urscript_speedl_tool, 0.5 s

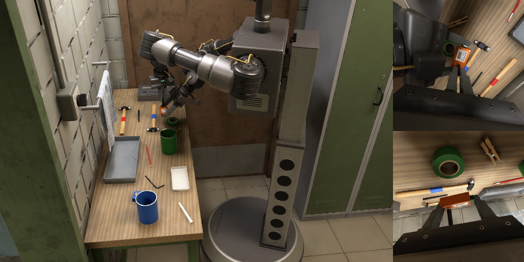R -161 886 1485, -71 68 -18, 25 0 -97, 69. L -169 835 1505, 0 100 1, -94 0 -35, 7. Base. Camera 971, 0 56 83, 100 1 0

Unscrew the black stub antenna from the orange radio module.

speedl(in_tool([0.000, 0.000, 0.000, 0.00, 0.00, 0.00]), a=5) # right
rq_move(118) # right
speedl(in_tool([0.001, 0.000, 0.000, -0.02, 0.00, -1.16]), a=5) # left
rq_move(254) # left
set_base([0.000, 0.000, 0.000])
